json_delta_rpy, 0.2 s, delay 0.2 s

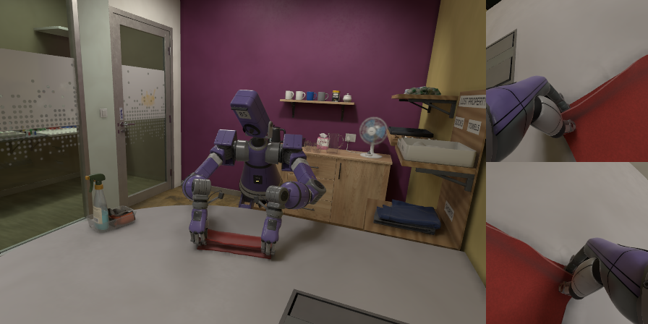R 640 -133 24, -32 8 -94, 95 -2 -32, 2, tips 16 38 124, 21 56 126, 4 55 125, -13 54 122. L 641 121 25, -32 -5 -95, -95 2 32, 3, tips 16 -38 124, 21 -56 126, 4 -56 125, -12 -55 122. Base. Camera 1701 204 617, -96 -17 -22, -19 98 4

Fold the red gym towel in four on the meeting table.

{"right": {"position": {"x": 1.8, "y": 0.4, "z": -0.9}, "rotation": {"roll": -0.8, "pitch": -4.2, "yaw": 0.1}, "grip": 0.13, "index": {"index_x": -0.6, "index_y": 1.1, "index_z": 0.3}, "ring": {"ring_x": 0.0, "ring_y": 2.6, "ring_z": 0.0}}, "left": {"position": {"x": 0.8, "y": 0.2, "z": -0.8}, "rotation": {"roll": 0.7, "pitch": -3.9, "yaw": -0.2}, "grip": 0.13, "thumb": {"thumb_x": 0.2, "thumb_y": 1.1, "thumb_z": -0.1}, "index": {"index_x": -0.3, "index_y": -1.5, "index_z": 0.4}, "middle": {"middle_x": 0.3, "middle_y": -1.5, "middle_z": -0.3}, "ring": {"ring_x": 0.0, "ring_y": -1.6, "ring_z": 0.0}}}
